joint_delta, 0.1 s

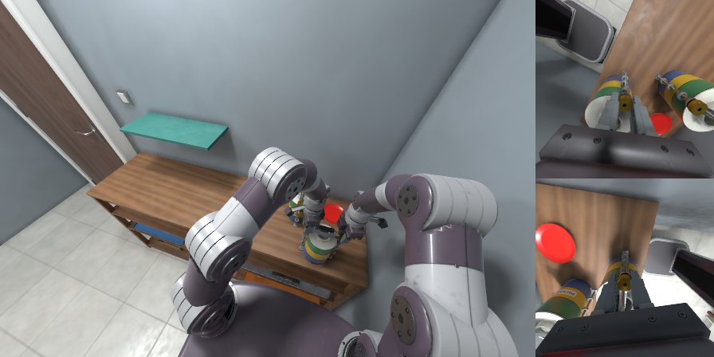R joints -5 19 29 101 1 30 -103, 424 -154 205, 1 1 -100, -95 -31 -1, 24. L joints -29 28 22 93 1 36 -44, 420 -11 208, 0 -1 -100, 95 31 0, 24. Torso joints 788. Base. Camera 20 25 866, 66 22 -71, 31 -95 0

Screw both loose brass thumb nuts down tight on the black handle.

R498500500501494499782492 L501501501497502504223491 B500500500
